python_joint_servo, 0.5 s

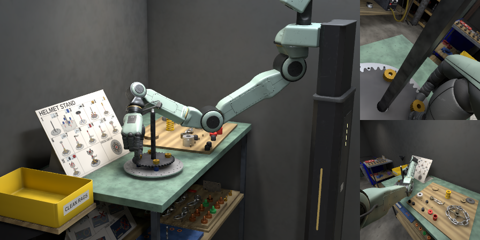R joints -41 53 66 39 -104 -53, 503 542 66, -9 0 -100, -34 94 3, 8, tips 20 37 148, 21 76 149, 9 53 77, -13 51 68. Torso joints 507. Camera -607 2163 763, 48 -84 -27, -87 -49 0
arm.servo_j([-0.709, 0.922, 1.157, 0.683, -1.811, -0.919])
arm.gripper.move(0.008)
arm.move_thumb(0.020, 0.037, 0.148)
arm.move_index(0.021, 0.076, 0.149)
arm.move_middle(0.009, 0.053, 0.077)
arm.move_ring(-0.013, 0.051, 0.068)
torso.move(0.507)

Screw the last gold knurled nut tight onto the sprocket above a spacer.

arm.servo_j([-0.713, 0.847, 1.311, 0.616, -1.755, -0.708])
arm.gripper.move(0.009)
arm.move_thumb(0.020, 0.036, 0.148)
arm.move_index(0.021, 0.077, 0.149)
arm.move_middle(0.009, 0.053, 0.076)
arm.move_ring(-0.013, 0.050, 0.068)
